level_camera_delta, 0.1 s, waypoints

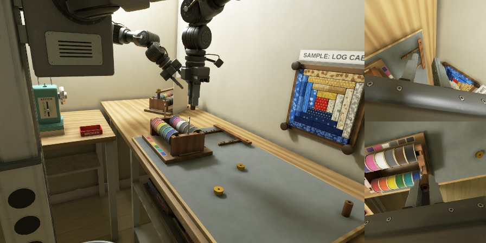R 45 173 766, 0 100 0, 47 0 -88, 16. L 18 169 1144, 71 71 1, 71 -71 3, 30. Base. Camera 1206, 1 31 95, 100 -4 0

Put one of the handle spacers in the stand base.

R491509507500501500484 L500500500500500499500 B500500500
